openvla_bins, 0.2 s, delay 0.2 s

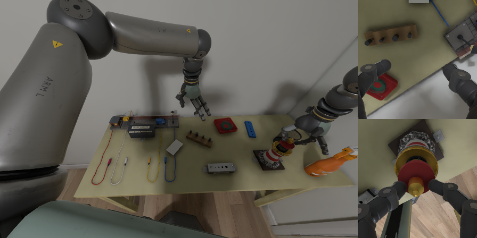R 496 94 523, 0 69 72, 90 32 -31, 27, tips 0 -23 145, 23 103 129, 0 21 147, -23 102 129. L 52 -53 607, 0 69 72, -74 -48 47, 65, tips 0 42 145, 23 -102 129, 0 -41 147, -23 -102 129. Base. Head 10 46. Camera 641, 0 -69 -72

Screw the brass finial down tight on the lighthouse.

128 128 128 129 82 79 31 128 132 128 128 128 128 128 126 128 128 128 128 128 128 128 128 128 128 133 128 128 128 128 128 128 128 128 128 128 128 128 128 128 128 128 128
